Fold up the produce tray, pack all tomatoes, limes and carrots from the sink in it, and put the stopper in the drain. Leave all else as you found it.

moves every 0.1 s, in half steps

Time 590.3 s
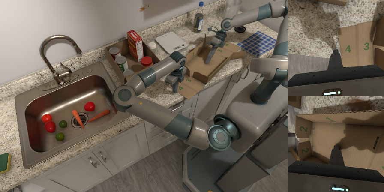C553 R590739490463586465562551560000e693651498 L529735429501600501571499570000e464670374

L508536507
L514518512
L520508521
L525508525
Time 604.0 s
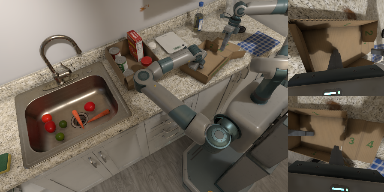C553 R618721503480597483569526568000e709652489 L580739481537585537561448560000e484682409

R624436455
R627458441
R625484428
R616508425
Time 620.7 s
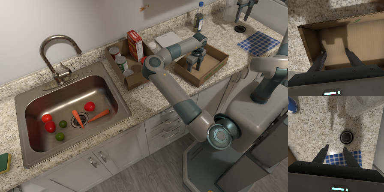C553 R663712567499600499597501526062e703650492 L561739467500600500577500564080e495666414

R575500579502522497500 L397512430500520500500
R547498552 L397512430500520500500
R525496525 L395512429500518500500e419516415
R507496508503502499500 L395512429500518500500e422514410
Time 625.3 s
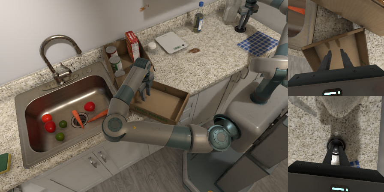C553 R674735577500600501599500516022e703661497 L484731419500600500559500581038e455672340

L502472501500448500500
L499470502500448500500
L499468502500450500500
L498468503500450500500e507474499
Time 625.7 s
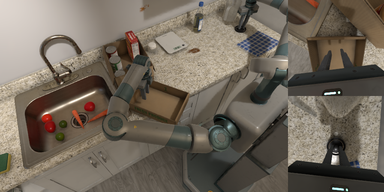C553 R674735577500600501599500516022e703661497 L484726419500600500533500594038e456669340

L496468502500450500500
L496468502500450500500
L496468502500450500500
L498468503500450500500
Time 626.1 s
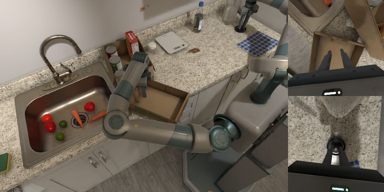C553 R674735577500600501599500516022e703661497 L483721419500600500506500600038e457665339

L499468502500450500500
R500520496 L498468503500448500500
L496468502500448500500
L495470504500450500500e509476500
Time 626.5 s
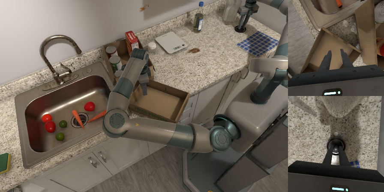C553 R674735577500600501599500516022e703661497 L482717420500600500481500598038e458662340

L492476507500450500500e508478502
L484484512500450500500e507482504
L478492515500450500500
L474498517500450500500
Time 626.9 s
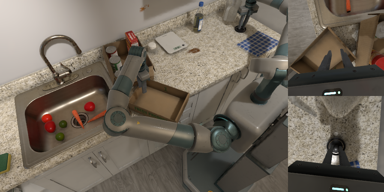C553 R674735577500600501599500516022e703661497 L480714421500600500451500587038e459659340

L473500519500450500500
L473502519500450500500
L472504521500448500500
L472504521500448500500
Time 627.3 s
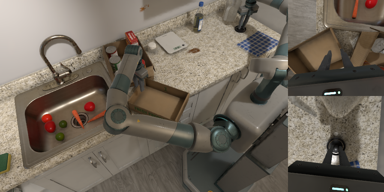C553 R673735577500600501599500516022e703661497 L475714424501600500429501570038e460658342

L472504521501450503500
L474502517501456503500e505490512
L479502513501464503500
L486500508500476500500
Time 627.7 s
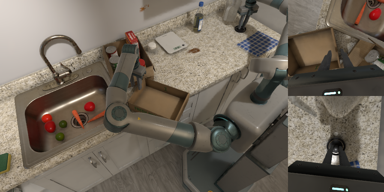C553 R673735577500600501599500516022e703661497 L471715427500600500414500551038e460657344

hold
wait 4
L502498501
L504498500
hold
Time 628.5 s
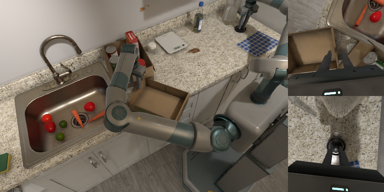C553 R673735577500600501599500516022e703661497 L471715427500600500412500548038e460657344

hold
hold
hold
R502508497497500501512 L502518501
R503500495 L502538501
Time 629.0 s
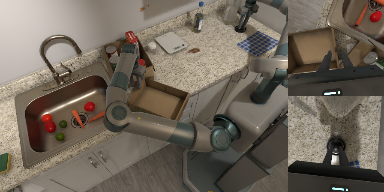C553 R673735577500600501599500516022e703661497 L471715427500600500412500548038e460657344

R504498498 L502564501
R502488497 L501576498500502500500
R500494496 L499574493
R498506495 L499566493502500501486
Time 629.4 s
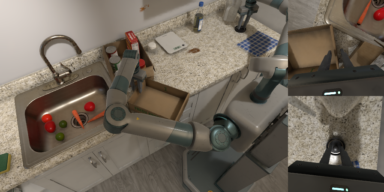C553 R674736577500600500599500516034e703661497 L471726428500600499413500548038e458662344

R499512497 L500544496
R499514497 L501524498500500500500
hold
hold
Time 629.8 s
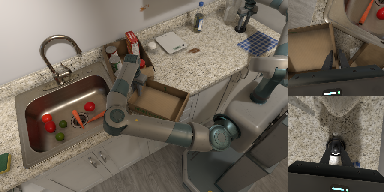C553 R674738577500600500599500516034e703662497 L471732428500600500412500548024e458665344

hold
R500498496500500500466
hold
hold
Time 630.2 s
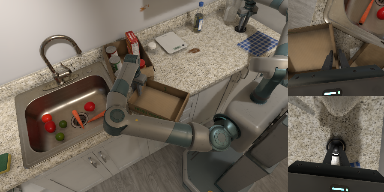C553 R674738577500600500599500516022e703662497 L471732428500600499413500548024e458665344

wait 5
L498498495
hold
hold
hold
hold
L501500498500500500497
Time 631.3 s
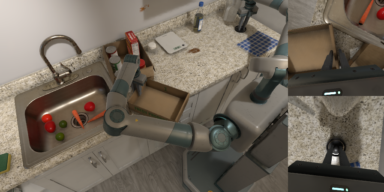C553 R674738577500600500599500516022e704662497 L471732427500600500413500548024e457665343

hold
L501500498500500500497
L499498497
L499498497502500501497
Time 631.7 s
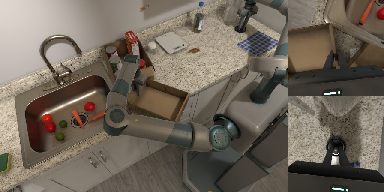C553 R674738577500600500599500516022e704662497 L471732427500600499413500548018e457665343

hold
L499498497500500500497
hold
L501498498501500498497
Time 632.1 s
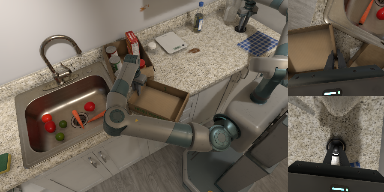C553 R674738577500600500599500516022e703662497 L471732427500600500413500548012e457665343

L501500498
L499500497500500500497e502494501
L499500497500500500500
L501498494500498500500
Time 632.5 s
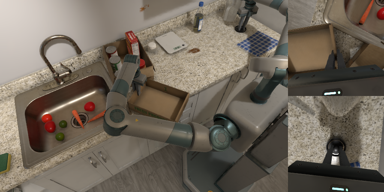C553 R674738577500600500599500516022e703662497 L471732427500600500412500548009e458665343

L504494489500492500500
L507492479500484500500
L511492469502474501500
L510494462500466500500
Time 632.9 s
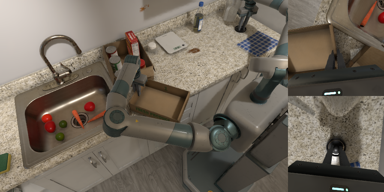C553 R674738577500600500599500516022e704662497 L472731425500600500409500542009e458664341

L508496461501462498500
L505498464499460497500
L501498466499460497500
L497498469498460499500
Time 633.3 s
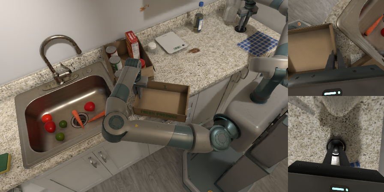C553 R674738577500600500599500516022e703662497 L473731420500600500402500521009e457664335

L494498469498460499500
L492498470498460499500
L490498469501458498500e502496471
L489498471501458498500
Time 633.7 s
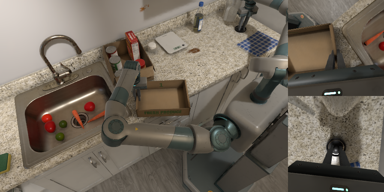C553 R674738577500600500599500516022e703662497 L471731415500600500400500498009e457664331

L486498472500458500500
L483498474498460499500
L480498475498460499500
L478498478500460500500
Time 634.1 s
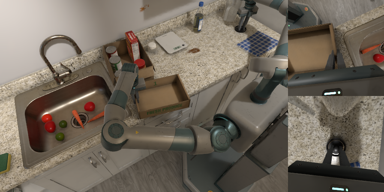C553 R674738577500600500599500516022e703662497 L469731411500600499403500475009e458664327

L480498479500462500500
L482502483500468500500
L486504485501476498500
L490506490501484498500
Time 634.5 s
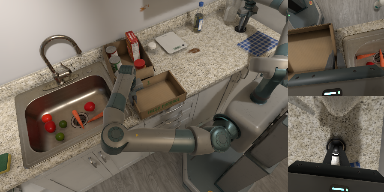C553 R674738577500600500599500516022e703662497 L466731408500600499410500457009e458665324

hold
hold
L499500497500498500500
hold
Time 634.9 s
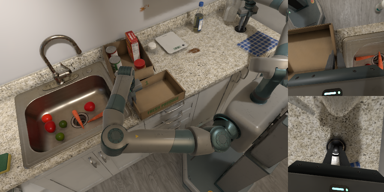C553 R674738577500600500599500516022e703662497 L465732408500600500411500454009e458665323

hold
R501476498 L501500498500500500517
R499450497 L501496498
R492412491 L501472498500506500500
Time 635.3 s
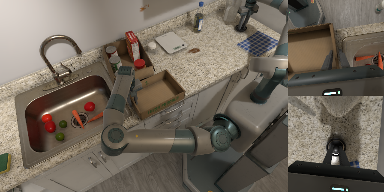C553 R674736577500600499599500516022e703661497 L465732408500600500411500454026e458665323

R480388479501498498500 L499442497502516501500
R456396457501494498500 L496408495502528501500e511464504
R431420436500490500500 L490394497500536500500e514458508
R410450419500488500500 L472410500500542500500
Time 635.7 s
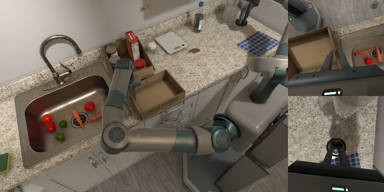C553 R666719571500600500598500519022e703654494 L464718408500600500405500467026e459661323

R402470413499488502500 L454442504500546500497
R398480408499488502500 L438474504500550500500
R396482407499488502500 L431488505500550500497
R395482406499488502500 L429494504499550502500
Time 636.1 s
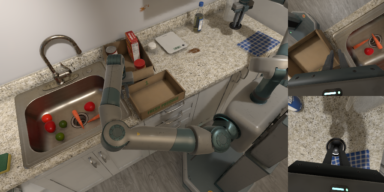C553 R652716559500600501597500525022e704649491 L456713409501600500400501491020e459660325

R397484405499488502500 L429494504501550503497
R399486406497488501500 L430494506501550503500
R398486408497488501500 L433496513502550501497
R396484407499488502500 L438502525500550500500
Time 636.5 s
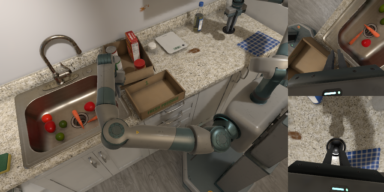C553 R634714543500600500595499532022e701643489 L443712411500600500402500522014e458662328

R396484407500488500500 L443510536500550500500e497502554
R396484407499488502500 L451516550499550502500
R402486410499488502500 L456522562501550503497
R414488421499490502500 L459526569501550503500
